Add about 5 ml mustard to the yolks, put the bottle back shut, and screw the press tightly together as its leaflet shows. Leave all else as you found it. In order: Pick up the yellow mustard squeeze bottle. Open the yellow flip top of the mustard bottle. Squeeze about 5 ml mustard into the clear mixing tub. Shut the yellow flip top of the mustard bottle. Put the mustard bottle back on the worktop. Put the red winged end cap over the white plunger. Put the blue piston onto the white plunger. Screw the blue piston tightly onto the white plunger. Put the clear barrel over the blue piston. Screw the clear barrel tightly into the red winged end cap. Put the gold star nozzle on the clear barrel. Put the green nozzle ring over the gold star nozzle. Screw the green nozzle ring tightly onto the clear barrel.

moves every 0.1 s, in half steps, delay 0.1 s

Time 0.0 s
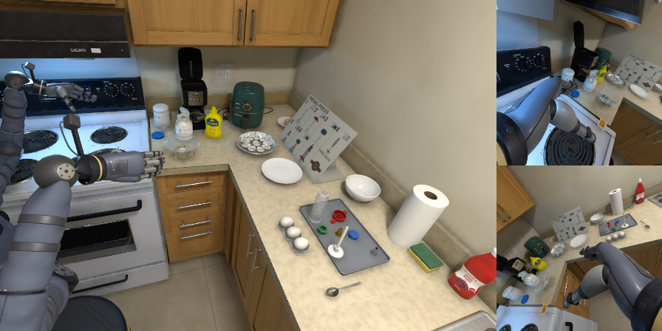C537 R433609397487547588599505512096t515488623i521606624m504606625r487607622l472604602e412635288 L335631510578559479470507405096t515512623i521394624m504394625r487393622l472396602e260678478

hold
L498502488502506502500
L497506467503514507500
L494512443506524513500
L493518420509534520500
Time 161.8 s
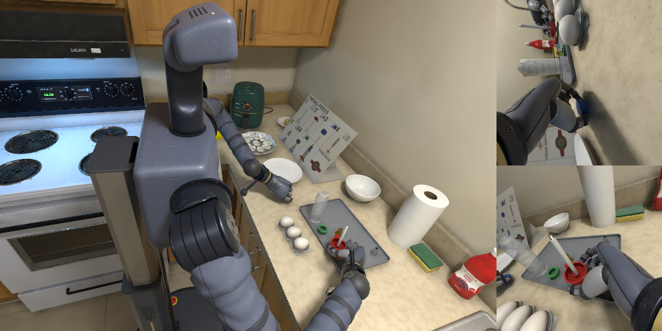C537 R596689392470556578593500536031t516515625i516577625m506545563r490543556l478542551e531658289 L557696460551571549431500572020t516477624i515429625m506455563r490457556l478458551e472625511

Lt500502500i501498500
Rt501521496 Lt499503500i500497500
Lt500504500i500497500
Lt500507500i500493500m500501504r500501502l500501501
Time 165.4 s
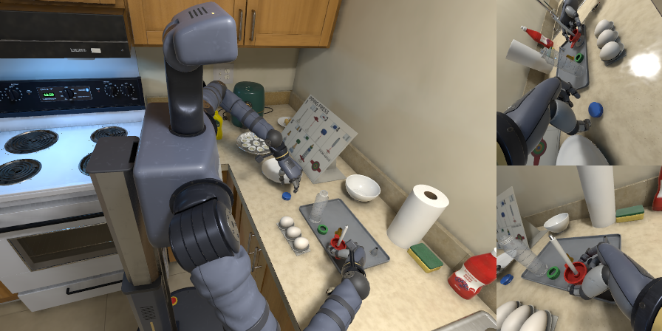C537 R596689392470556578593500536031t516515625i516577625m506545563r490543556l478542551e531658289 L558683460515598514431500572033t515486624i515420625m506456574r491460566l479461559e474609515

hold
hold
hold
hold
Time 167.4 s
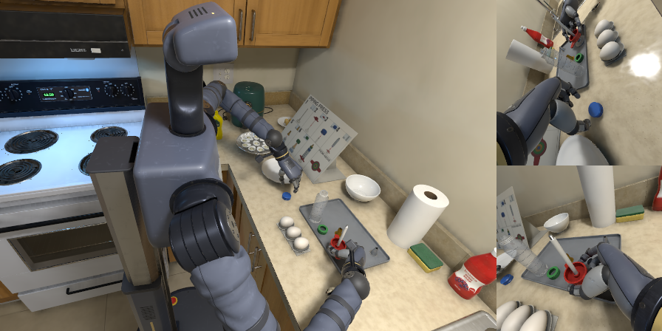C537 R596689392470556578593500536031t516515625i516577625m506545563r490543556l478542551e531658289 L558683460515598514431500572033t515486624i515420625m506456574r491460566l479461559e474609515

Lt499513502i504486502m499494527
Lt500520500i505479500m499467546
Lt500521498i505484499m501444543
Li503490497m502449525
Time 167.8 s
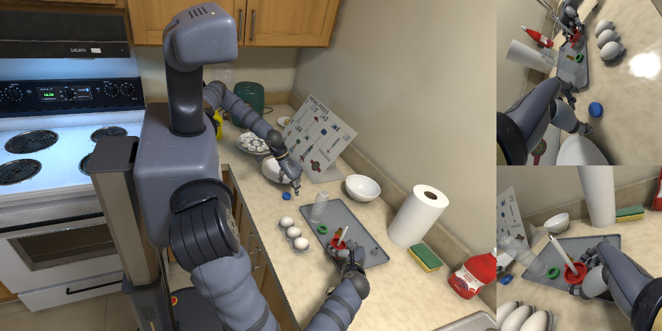C537 R596689392470556578593500536031t516515625i516577625m506545563r490543556l478542551e531658289 L558683460515598514431500572075t515505625i520399626m506430619r491460566l479461559e474609515

Li503495498m500472506
Lm500485500
Li502496499
L500496500500500502500t500497501i501501500m500505500
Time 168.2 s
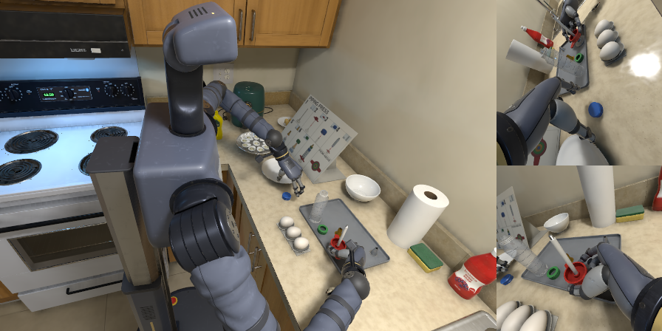C537 R596689392470556578593500536031t516515625i516577625m506545563r490543556l478542551e531658289 L558683460515598514431500572096t515512623i523398626m506396626r491460566l479461559e474609515

R500500500 L500478502495500505500t500488502i501510500m500511500
R500498500 L499466504488502510500t500485501
L499496504481504519500m500511500
L501532504478504523500t500492499i500507499m500511500e527506496
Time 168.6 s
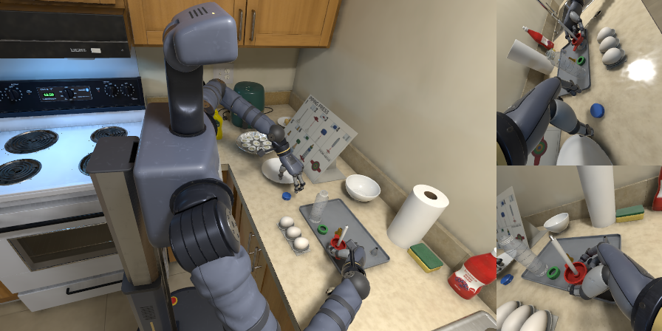C537 R595688392470556577593500536031t516515625i516577625m506545563r490543556l478542551e531658289 L557680461506600506432500573074t515498625i524408626m506408626r491460566l479461559e475607515

L504530503486502514500t500490500i500510500m500511500e523508495
L504510501t500494500i500511500m500505500e510502497
Lt500495500i500504500m500505500
L496500497500500500500t500497500i500503500
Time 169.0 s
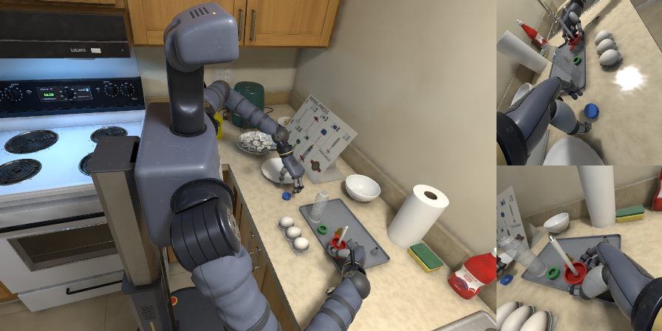C537 R596688392470556577593500536031t516515625i516577625m506545563r490543556l478542551e531658289 L558684461500600500432500574056t515490624i524419626m506418626r491460566l479461559e478608515

L498500500t500501500i500501500m500501500
L500508500t500495500i500504500m500503499r500500499
L500520500t501500500i500500499m500501500r499500500
L498530500t500494499i500503499m500503499r500500499l500500499
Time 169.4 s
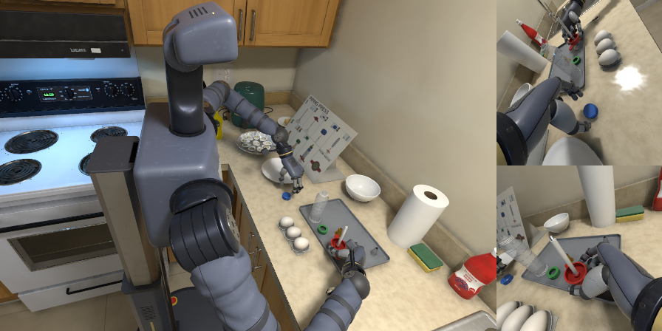C537 R596688392470556577593500536031t516515625i516577625m506545563r490543556l478542551e531658289 L557686461500600500433500574050t515487625i524421625m506421625r490460566l479461559e478609515

L498534500t500499500i500499500m500499500r500500501l500499500
L500530500
L500524500l500500501
L500520500t500501500
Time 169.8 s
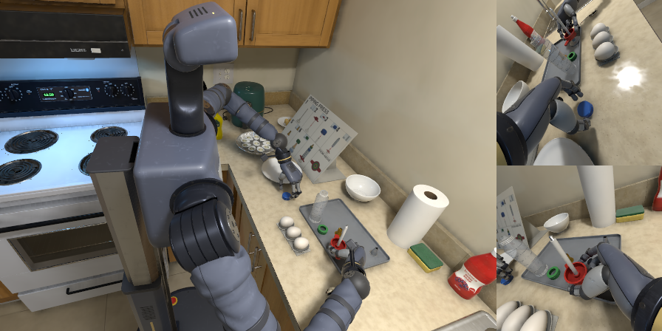C537 R596688392470556577593500536031t516515624i516577625m506545563r490543556l478542551e531658289 L557693461500600500433500574050t515486624i524420625m506421625r490460567l479461559e479611514

L498518500t500498500i500502500m500502500
L500510500t500490500i500510500m500510500
L500504500t500488500i500512500m500512500
Lt500498500i500501500m500501500r500500499
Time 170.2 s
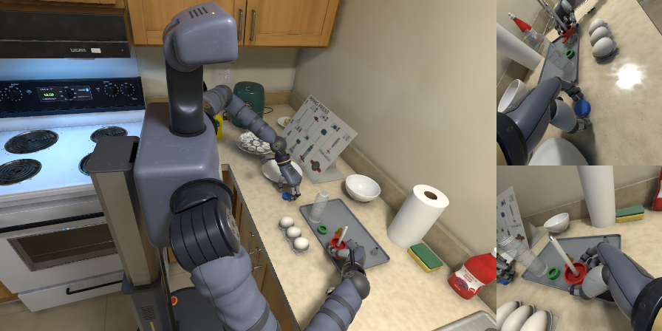C537 R596688392470556577593500536031t516515624i516577625m506545563r490543556l478542551e531658289 L557695461500600500433500574036t515479625i524428626m506428625r490460567l479461560e480612514

Lt500494499i500502499m500502499r500500498l500500499
Lt501486497i499504499m500505498r500500497l501500497
Lt502479495i499511498m500511497r500500497
Lr500500497
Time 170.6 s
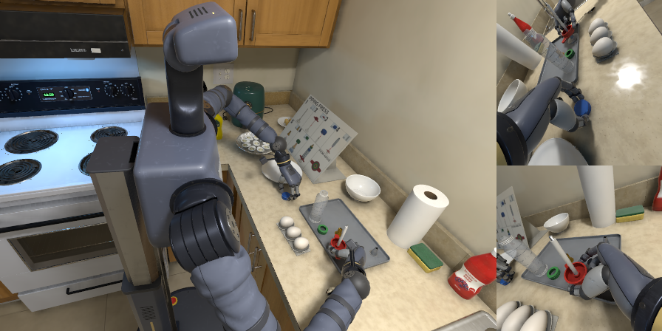C537 R596688392470556577593500536031t516515624i516577625m506545563r490543556l478542551e531658289 L557695461500600500433500574032t515476624i524429625m506428625r490460564l479461558e480612514

Lt501482495i499510498m500511497r500500497l501500497
Lt501481495r500500497
Lr500500497
Lr500500497l500500498
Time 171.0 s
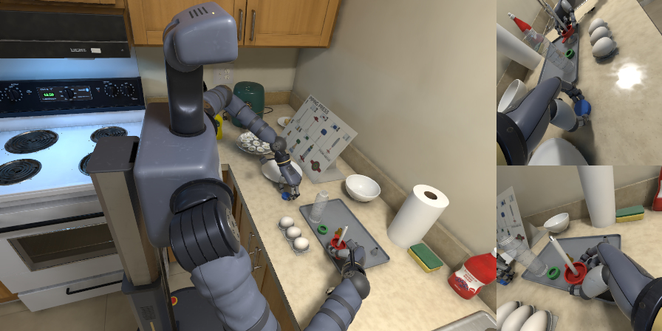C537 R596688392470556577593500536031t516515624i516577625m506545563r490543556l478542551e531658289 L557695461500600500433500574031t515476624i524430625m506428625r491460560l480461555e480612514

L500492500
L502478500
L505466491r499499498l500499498
L505460477502498500500
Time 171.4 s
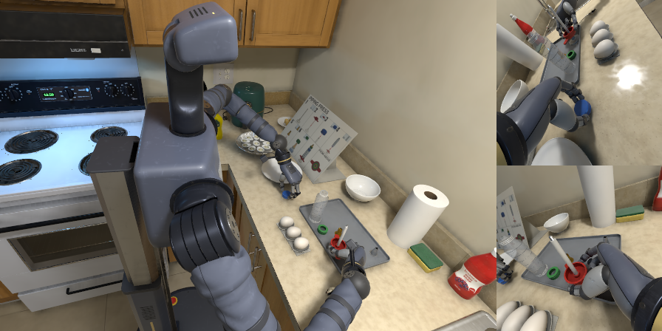C537 R596688392470556577593500536031t516515624i516577625m506545563r490543556l478542551e531658289 L557691460500600500432500574031t515476624i524430625m506429625r491460558l479461553e479611514

L509452455
L512444431500498500500
L514440417r500498499l500499499e542492492
L515436411500498500500e554488488
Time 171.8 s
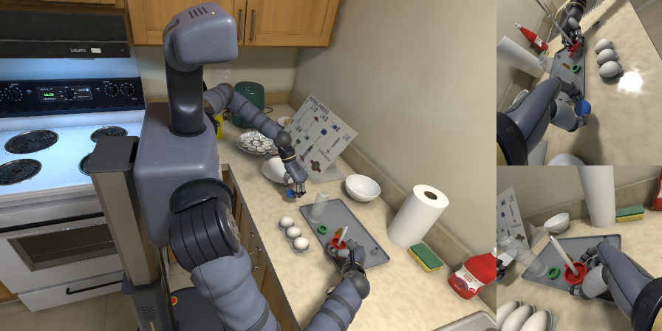C537 R596688392470556577593500536031t516515624i516577625m506545563r490543556l478542551e531658289 L560680447500600500431500573031t515476624i524430625m507429625r490459557l479460552e485609513

L515436409500496500500e559492484
L515436411
L515436411500498500500
L515436411500498500500
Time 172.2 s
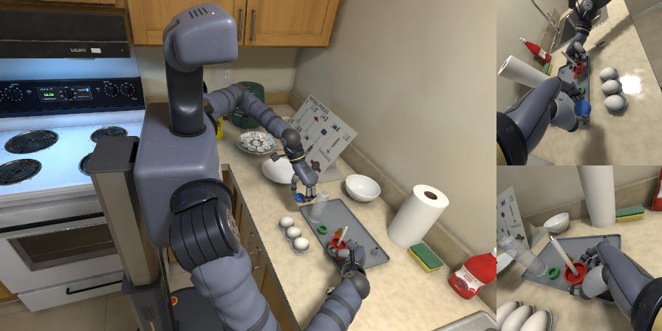C537 R596688392470556577593500536031t516515624i516577625m506545563r490543556l478542551e531658289 L563665427500600501430499571031t515476624i524430625m507429625r490458556l478459551e500608508

L525442413500496500500
L539450413498496500500
L560464420498494500500e586490438
L579480431500492500500e583492429
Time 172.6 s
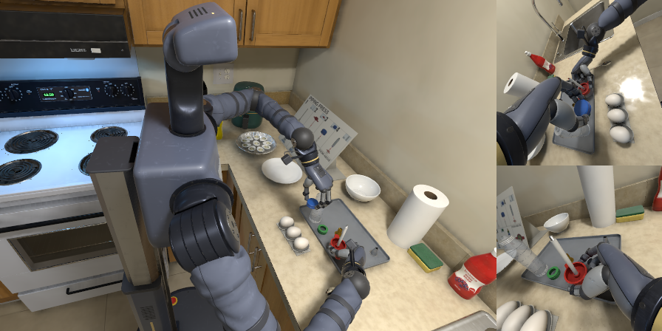C537 R596688392470556577593500536031t516515624i516577625m506545563r490543556l478542551e531658289 L574654406500600500427500568031t515476624i524430625m507429625r490458556l478459551e518606497

L590492438500492498500e573494430
L593496443500492498500
L580502453500494498500
L555510466498496500500
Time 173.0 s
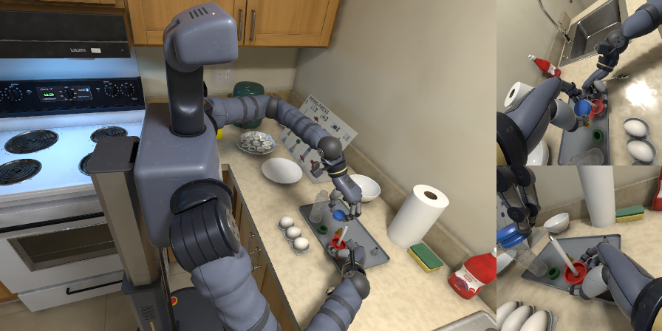C537 R596688392470556577593500536031t516515625i516577625m506545563r490543556l478542551e531658289 L591654396500600501424499565031t515476624i524430625m507429625r490458556l478459551e533605481

L531512482498496500500
L512508498500498498500
L502502502
hold
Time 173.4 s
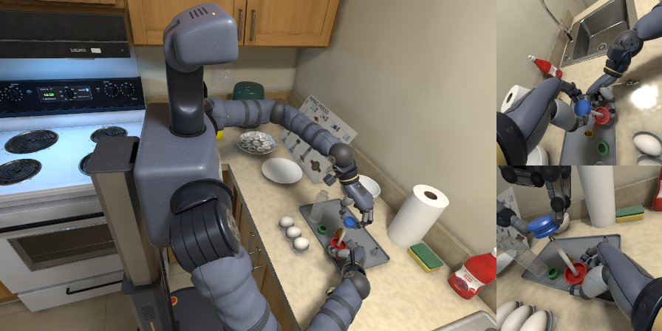C537 R596688392470556577593500536031t516515624i516577625m506545563r490543556l478542551e531658289 L595655393500600500423499563031t515476624i524430625m507429625r490458556l478459551e535606477

hold
hold
hold
hold
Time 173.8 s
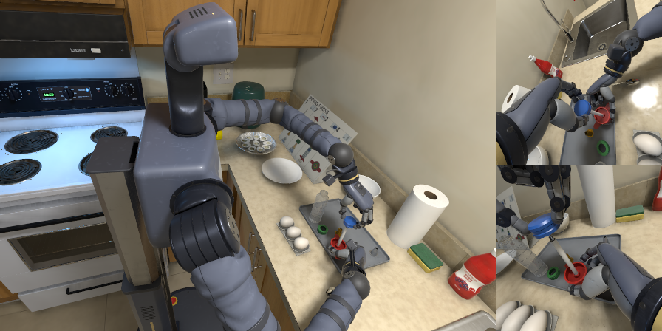C537 R596688392470556577593500536031t516515625i516577625m506545563r490543556l478542551e531658289 L595655393500600500423500563031t515476624i524430625m507429625r490458556l478459551e535606477

hold
hold
hold
hold
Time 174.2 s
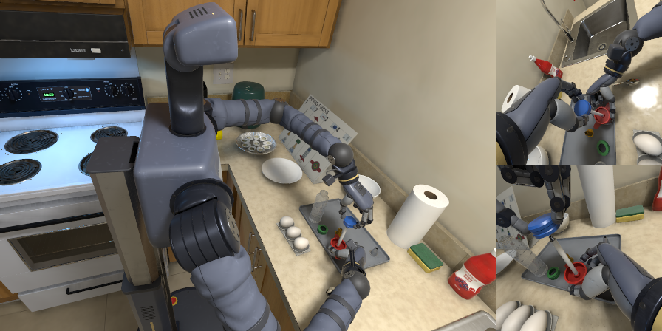C537 R596688392470556577593500536031t516515624i516577625m506545563r490543556l478542551e531658289 L595655393500600500423500563031t515476624i524430625m507429625r490458556l478459551e535606477

hold
hold
hold
hold
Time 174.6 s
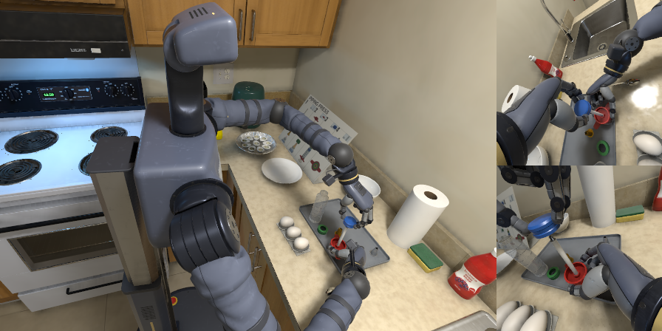C537 R596688392470556577593500536031t516515624i516577625m506545563r490543556l478542551e531658289 L595655393500600500423500563031t515476624i524430625m507429625r490458556l478459551e535606477

hold
hold
hold
hold
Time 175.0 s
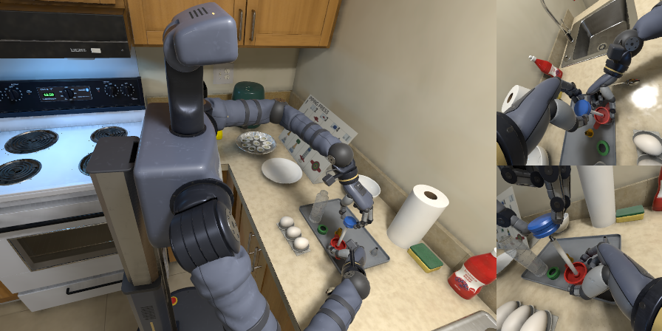C537 R596688392470556577593500536031t516515624i516577625m506545563r490543556l478542551e531658289 L595655393500600500423500563031t515476624i524430625m507429625r490458556l478459551e535606477

hold
hold
hold
hold
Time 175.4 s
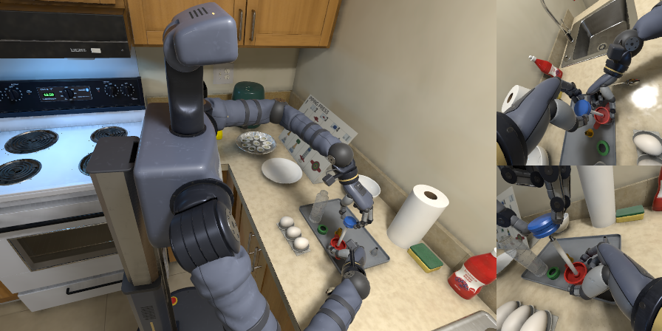C537 R596688392470556577593500536031t516515624i516577625m506545563r490543556l478542551e531658289 L595655393500600500423500563031t515476624i524430625m507429625r490458556l478459551e535606477

hold
hold
hold
hold
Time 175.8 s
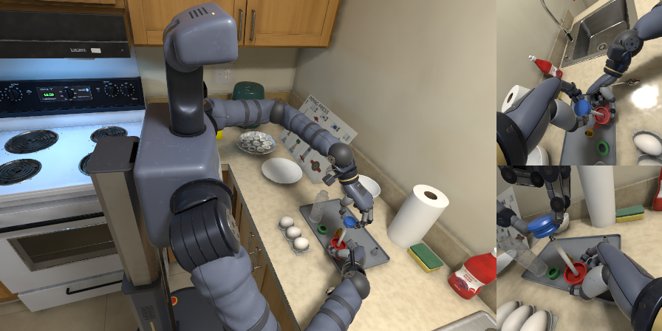C537 R596688392470556577593500536031t516515624i516577625m506545563r490543556l478542551e531658289 L595655393500600500423500563031t515476624i524430625m507429625r490458556l478459551e535606477

hold
hold
hold
hold
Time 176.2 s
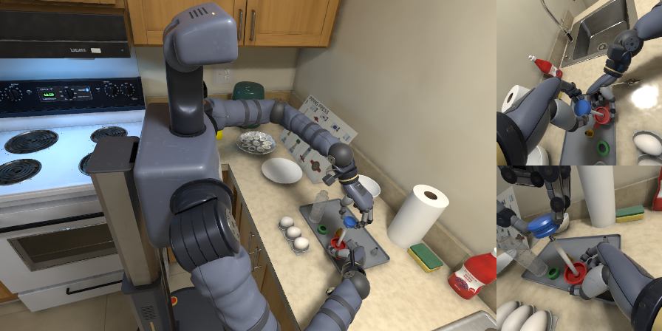C537 R596688392470556577593500536031t516515624i516577625m506545563r490543556l478542551e531658289 L595655393500600500423500563031t515476624i524430625m507429625r490458556l478459551e535606477

hold
hold
hold
hold
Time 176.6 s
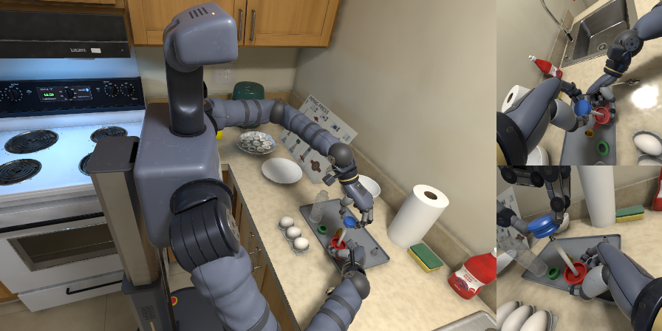C537 R596688392470556577593500536031t516515624i516577625m506545563r490543556l478542551e531658289 L595655393500600500423500563031t515476624i524430625m507429625r490458556l478459551e535606477

hold
hold
L496504499498500498500
L494506499497500495500
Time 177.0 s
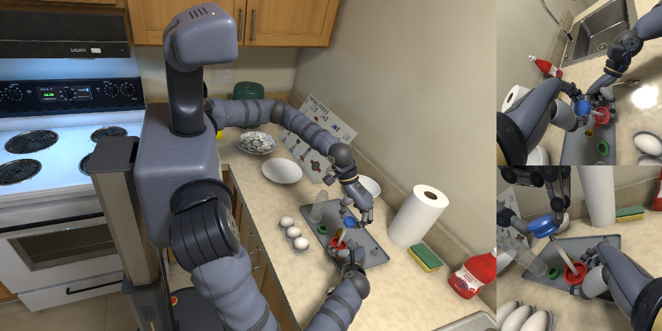C537 R596688392470556577593500536031t516515624i516577625m506545563r490543556l478542551e531658289 L595656393501600500423501563031t515476624i524430625m507429625r490458556l478459551e534607478

L494504501
hold
hold
hold
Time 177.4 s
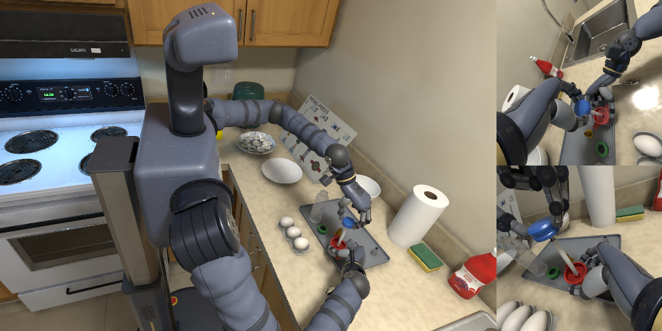C537 R596688392470556577593500536031t516515624i516577625m506545563r490543556l478542551e531658289 L594656393502600499423502563031t515476624i524430625m507429625r490458556l478459551e534607479

hold
R500502500 L500502500
R500504502 L500506500
L500508498
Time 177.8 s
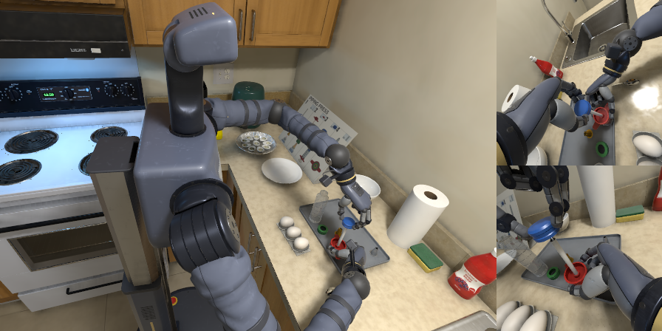C537 R596689392470556578593500536031t516515625i516577625m506545563r490543556l478542551e531658289 L594657393502600499423502563031t515476624i524430625m507429625r490458556l478459551e534608479

R498504500 L502506498
L502506500
L500508502
hold
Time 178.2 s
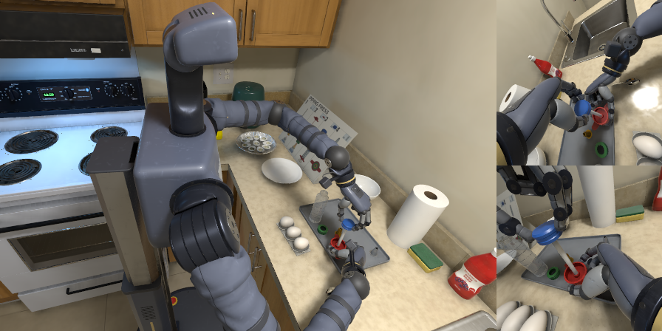C537 R596689392470556578593500536031t516515625i516577625m506545563r490543556l478542551e531658289 L595658393502600499423502563031t515476624i524430625m507429625r490458556l478459551e534608478

hold
R500504500
hold
hold
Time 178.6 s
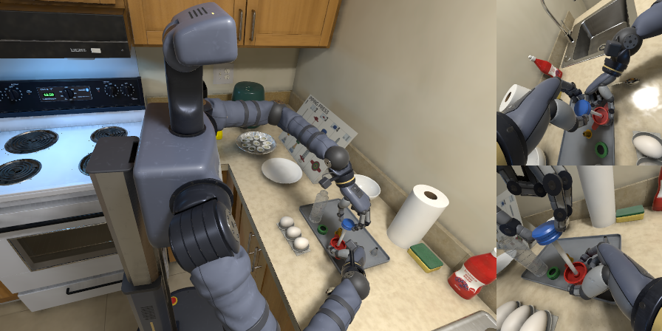C537 R596689392470556578593500536031t516515625i516577625m506545563r490543556l478542551e531659289 L595658393502600499423502563031t515476624i524430625m507429625r490458556l478459551e534608478

hold
hold
hold
hold
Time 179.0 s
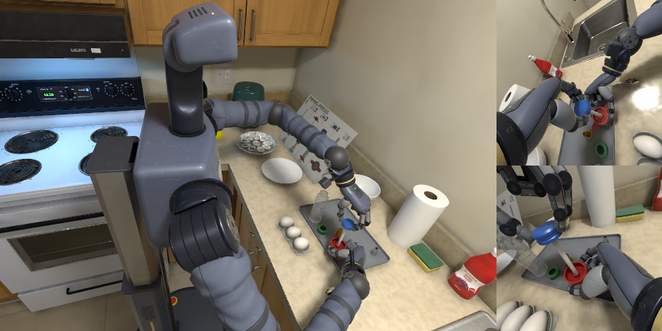C537 R596689392470556578593500536031t516515625i516577625m506545563r490543556l478542551e531659289 L595658393502600499423502563031t515476624i524430625m507429625r490458556l478459551e534608478

hold
hold
hold
hold
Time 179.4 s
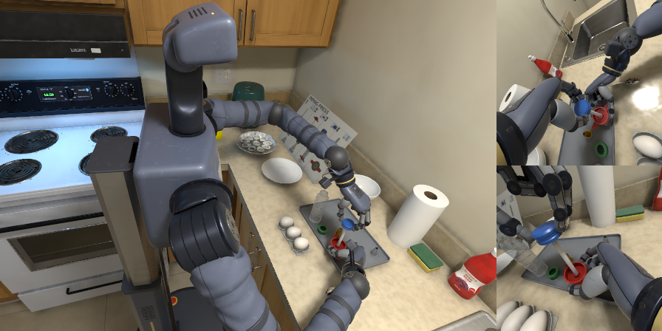C537 R596689392470556578593500536031t516515625i516577625m506545563r490543556l478542551e531659289 L595658393502600499423502563031t515476624i524430625m507429625r490458556l478459551e534608478

hold
hold
hold
hold
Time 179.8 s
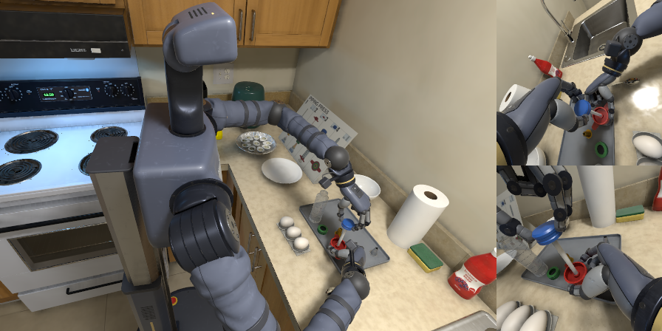C537 R596689392470556578593500536031t516515625i516577625m506545563r490543556l478542551e531659289 L595658393502600499423502563031t515476624i524430625m507429625r490458556l478459551e534608478

hold
hold
hold
hold
